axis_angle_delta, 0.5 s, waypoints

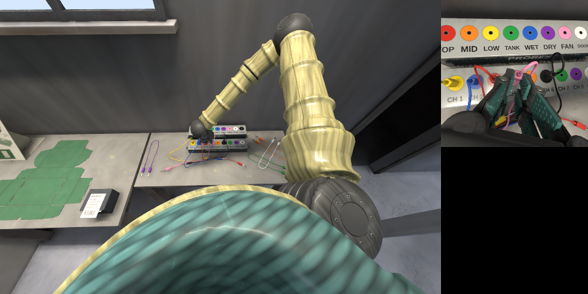R 647 -273 117, 31 -35 -88, -75 -66 -1, 13. Base. Head -30 54. Camera 113 -38 841, 50 -29 -81, -51 -86 0

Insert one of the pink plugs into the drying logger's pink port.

position: 0.1 -0.1 -1.0; rotation: -0.88 0.06 0.48 0.4; gripper: 0.0
base: 0.0 0.0 0.0
head: 0.2 -0.1
